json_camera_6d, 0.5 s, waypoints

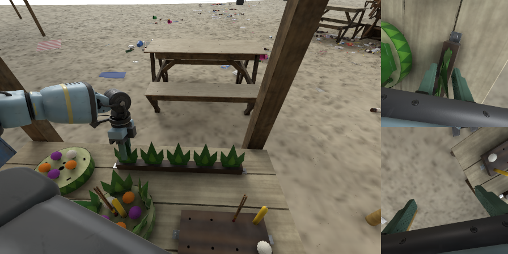R 398 160 172, 0 74 67, -92 -26 28, 110. L -245 102 631, -2 91 42, 4 -42 91, 29. Base. Head 23 42. Camera 570, 0 -74 -67
{"right": {"position": [0.398, 0.160, 0.172], "rotation": [-0.385, 0.620, -0.683, -0.923, -0.259, 0.285], "gripper": 0.110}, "left": {"position": [-0.245, 0.102, 0.631], "rotation": [-0.999, -0.034, 0.030, 0.042, -0.421, 0.906], "gripper": 0.029}, "base": [0.000, 0.000, 0.000], "head": [0.396, 0.734]}

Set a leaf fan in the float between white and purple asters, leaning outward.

{"right": {"position": [0.398, 0.160, 0.173], "rotation": [-0.385, 0.620, -0.684, -0.923, -0.259, 0.285], "gripper": 0.110}, "left": {"position": [-0.245, 0.102, 0.631], "rotation": [-0.999, -0.030, 0.026, 0.036, -0.422, 0.906], "gripper": 0.021}, "base": [0.000, 0.000, 0.000], "head": [0.396, 0.734]}
